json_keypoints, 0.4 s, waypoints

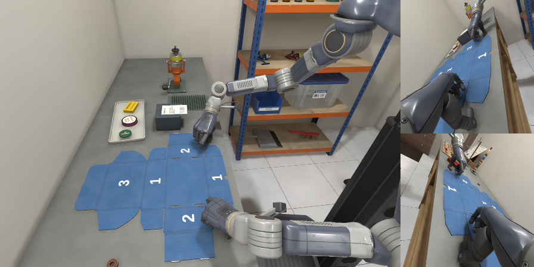R 500 -172 3, 8 20 -98, 36 91 21, 28, tips 16 17 107, 16 76 107, 6 43 74, -10 40 66, -21 39 60. L 451 165 2, 13 -16 -98, -61 77 -21, 27, tips 16 -18 106, 16 -76 107, 6 -43 75, -9 -40 66, -22 -39 60. Base. Camera 487 532 616, 4 -79 -61, -100 -6 1
{"right": {"points": [490.6, -195.9, 119.9, 491.1, -193.9, -2.4, 508.4, -150.7, 7.6], "thumb": [15.8, 17.2, 106.6], "index": [16.3, 76.0, 107.1], "middle": [6.3, 43.4, 74.3], "ring": [-9.7, 40.1, 66.0], "little": [-21.5, 38.9, 59.8]}, "left": {"points": [435.9, 184.9, 119.5, 437.1, 183.1, -2.8, 465.6, 147.1, 7.1], "thumb": [15.6, -17.6, 106.3], "index": [16.3, -76.0, 107.1], "middle": [6.0, -43.2, 74.6], "ring": [-9.4, -39.9, 65.6], "little": [-21.5, -39.5, 60.0]}, "base": [0.0, 0.0, 0.000]}

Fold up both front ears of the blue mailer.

{"right": {"points": [489.9, -191.2, 118.1, 490.5, -189.3, -4.3, 507.8, -145.7, 5.9], "thumb": [15.8, 17.3, 106.9], "index": [16.3, 76.1, 107.2], "middle": [6.3, 43.4, 74.4], "ring": [-9.8, 40.0, 65.3], "little": [-21.3, 38.9, 60.0]}, "left": {"points": [436.4, 181.2, 117.9, 437.4, 179.5, -4.4, 466.1, 143.1, 5.5], "thumb": [15.7, -17.2, 106.2], "index": [16.3, -76.1, 107.2], "middle": [6.0, -43.7, 74.4], "ring": [-10.3, -40.5, 64.7], "little": [-21.4, -39.5, 60.1]}, "base": [0.2, 0.8, 0.000]}
